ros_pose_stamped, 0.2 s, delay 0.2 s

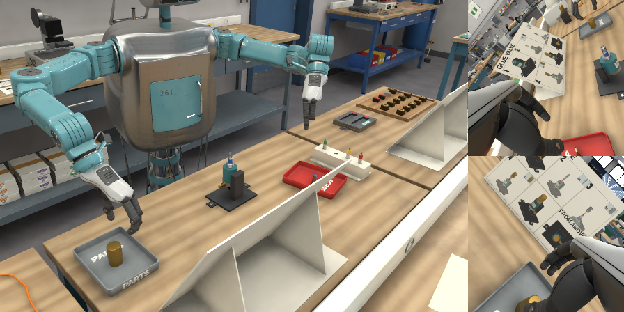R 634 -402 107, 0 1 -100, 93 35 0, 56, tips 15 11 125, 23 82 126, 7 82 125. L 610 175 208, 0 0 -100, -71 71 0, 20, tips 15 -22 124, 15 -72 126, 7 -43 74. Base. Camera 1331 -608 660, -71 52 -48, 57 82 3
right_pose: {position: {x: 0.6338, y: -0.4016, z: 0.1066}, orientation: {x: -0.568, y: -0.823, z: -0.004, w: 0.002}}
right_gripper: {position: 0.0562}
right_thumb: {thumb_x: 0.0146, thumb_y: 0.0109, thumb_z: 0.1245}
right_index: {index_x: 0.0235, index_y: 0.0819, index_z: 0.1258}
right_middle: {middle_x: 0.0066, middle_y: 0.0824, middle_z: 0.1253}
left_pose: {position: {x: 0.6095, y: 0.1753, z: 0.2083}, orientation: {x: -0.383, y: 0.924, z: 0.001, w: 0.000}}
left_gripper: {position: 0.0201}
left_thumb: {thumb_x: 0.0148, thumb_y: -0.0223, thumb_z: 0.1242}
left_index: {index_x: 0.0148, index_y: -0.0715, index_z: 0.1257}
left_middle: {middle_x: 0.0067, middle_y: -0.0434, middle_z: 0.0736}
base: {forward: 0.0000, left: 0.0000, turn_left: 0.000}

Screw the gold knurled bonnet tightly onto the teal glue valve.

right_pose: {position: {x: 0.6403, y: -0.4299, z: 0.0837}, orientation: {x: -0.572, y: -0.821, z: -0.003, w: -0.001}}
right_gripper: {position: 0.0563}
right_thumb: {thumb_x: 0.0147, thumb_y: 0.0103, thumb_z: 0.1245}
right_index: {index_x: 0.0235, index_y: 0.0821, index_z: 0.1258}
right_middle: {middle_x: 0.0066, middle_y: 0.0824, middle_z: 0.1252}
left_pose: {position: {x: 0.6094, y: 0.1753, z: 0.2084}, orientation: {x: -0.383, y: 0.924, z: 0.001, w: 0.000}}
left_gripper: {position: 0.0204}
left_thumb: {thumb_x: 0.0147, thumb_y: -0.0224, thumb_z: 0.1242}
left_index: {index_x: 0.0148, index_y: -0.0713, index_z: 0.1257}
left_middle: {middle_x: 0.0066, middle_y: -0.0435, middle_z: 0.0736}
base: {forward: 0.0000, left: -0.0001, turn_left: 0.000}
